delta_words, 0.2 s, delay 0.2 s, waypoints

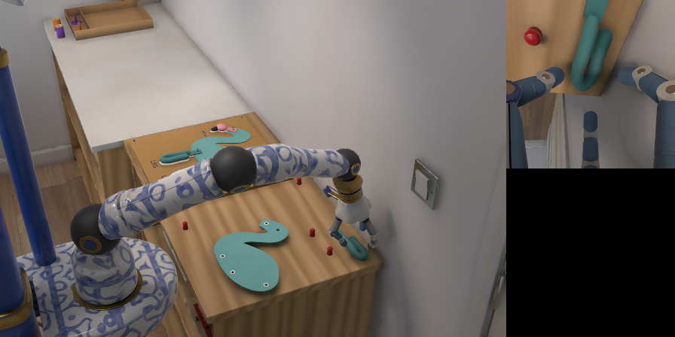R 258 1091 1280, 22 97 8, 96 -23 15, 64, tips 0 -40 147, 35 20 147, -35 20 147. Base. Camera 1151, -1 56 83, 100 2 0

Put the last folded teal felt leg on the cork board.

R right 5 down 3 near 1 tipnear 2 ccw 2 tipleft 3 close 1t500500500i499499500m500500500 B500500500
